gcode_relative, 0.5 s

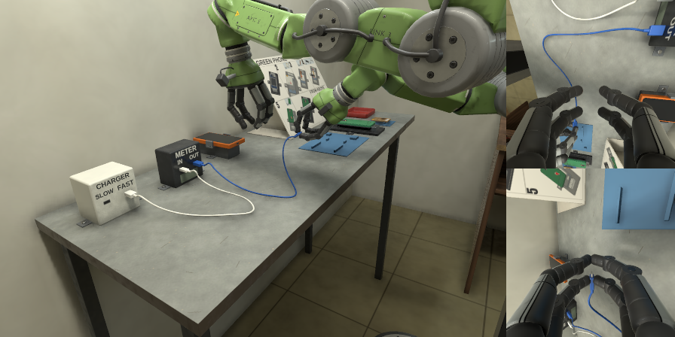R 465 -120 87, 74 -10 -67, -67 -3 -74, 0, tips 18 -4 145, 18 7 145, -18 10 146, -18 -7 146. L 525 38 143, -13 -11 -99, 99 -1 -13, 23, tips 19 20 147, 18 -20 147, -18 -20 146, -18 20 146. Base. Camera 60 685 343, 55 -74 -38, -82 -57 -5

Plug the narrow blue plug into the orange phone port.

T1 G91 G1 X48.0 Y30.8 Z13.3 A2.5 B-26.6 C-1.2 S0.5
T1 M100 (thumb) 0.0 13.0 -7.8
T1 M100 (index) 0.0 -18.1 -11.8
T1 M100 (middle) 0.0 -18.8 -12.1
T1 M100 (ring) 0.0 19.3 -12.0
T2 G91 G1 X10.1 Y-58.5 Z-6.6 A-4.2 B4.8 C0.3 S23.4
